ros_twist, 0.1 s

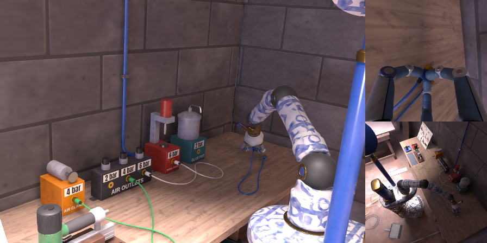R 565 -535 44, 26 -60 -76, -65 -69 32, 9, tips 0 -15 133, 7 4 128, -12 9 133. Base. Camera -313 1124 693, 60 -75 -28, -77 -64 6

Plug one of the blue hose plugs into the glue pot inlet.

twist: {linear: {x: 0.020, y: 0.126, z: 0.068}, angular: {x: -0.06, y: -0.03, z: 0.40}}
gripper: {position: 0.000}
thumb: {thumb_x: 0.000, thumb_y: 0.000, thumb_z: 0.000}
index: {index_x: 0.000, index_y: 0.000, index_z: 0.000}
middle: {middle_x: 0.000, middle_y: 0.000, middle_z: 0.000}
cmd_vel: {linear: {x: 0.000, y: 0.000}, angular: {z: 0.00}}
